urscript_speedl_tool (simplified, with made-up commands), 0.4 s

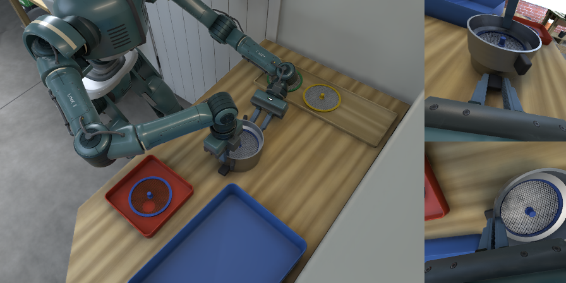R -11 803 504, -1 100 0, 63 0 77, 3. L 86 855 630, -53 44 -72, -81 -1 59, 27. Base. Camera 879, -5 82 57, 100 6 0

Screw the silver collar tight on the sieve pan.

right: speedl(in_tool([0.070, 0.012, 0.000, 0.02, 0.01, 1.03]), a=5)
right: rq_move(254)
left: speedl(in_tool([0.000, 0.000, 0.000, 0.00, 0.00, 0.00]), a=5)
left: rq_move(255)
set_base([0.000, 0.000, 0.000])
